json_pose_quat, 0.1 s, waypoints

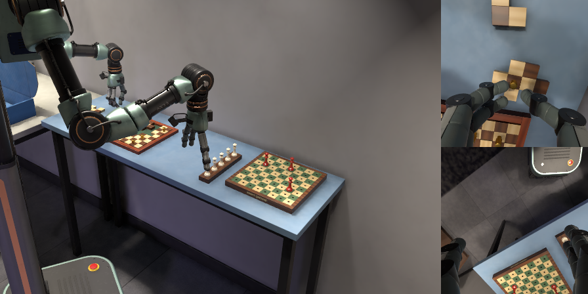R 435 -370 235, 0 0 -100, 0 100 0, 126, tips 0 -75 146, 12 74 147, -12 74 147. L 386 445 65, 0 0 -100, 80 60 0, 15, tips 0 17 145, 12 -16 146, -12 -16 146. Base. Camera -7 -1444 919, 38 78 -49, 91 -42 3
{"right": {"position": [0.435, -0.370, 0.235], "rotation": [0.001, 0.000, -1.000, 0.000], "gripper": 0.126, "thumb": [0.000, -0.075, 0.146], "index": [0.012, 0.074, 0.147], "middle": [-0.012, 0.074, 0.147]}, "left": {"position": [0.386, 0.445, 0.065], "rotation": [0.001, -0.445, -0.895, 0.002], "gripper": 0.015, "thumb": [0.000, 0.017, 0.145], "index": [0.012, -0.016, 0.146], "middle": [-0.012, -0.016, 0.146]}, "base": [0.000, 0.000, 0.000]}

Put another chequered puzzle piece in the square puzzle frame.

{"left": {"position": [0.386, 0.446, 0.060], "rotation": [0.001, -0.447, -0.895, 0.001], "gripper": 0.016, "index": [0.012, -0.015, 0.147]}}
